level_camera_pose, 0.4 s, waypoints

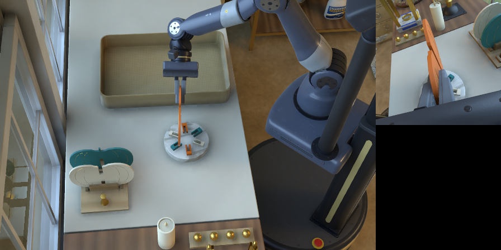R 6 1479 1086, -1 57 -82, -100 -1 0, 6. Base. Camera 1673, 2 83 56, 100 -2 0
R501870522499557418400499500006 B500500500

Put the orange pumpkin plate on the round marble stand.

R506878522512557419401500486000
